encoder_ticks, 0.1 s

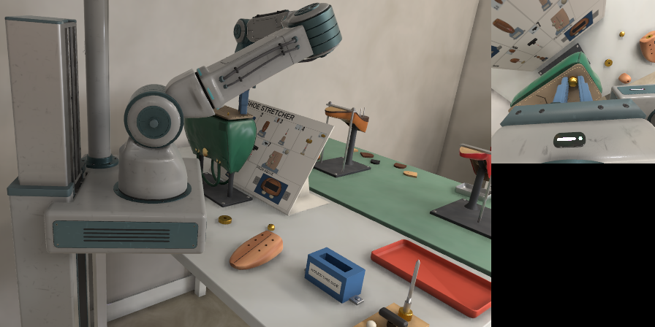R joints -2 60 93 110 -61 83 -71, 300 387 288, 1 0 -100, 2 -100 0, 18. Torso joints 555. Base. Camera 104 -886 555, 16 93 -32, 99 -14 9
2030,2730,3105,3295,1353,2991,1238,18,555,0,0,2048

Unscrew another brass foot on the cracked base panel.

2021,2779,3138,3292,1320,3038,961,33,555,0,0,2048
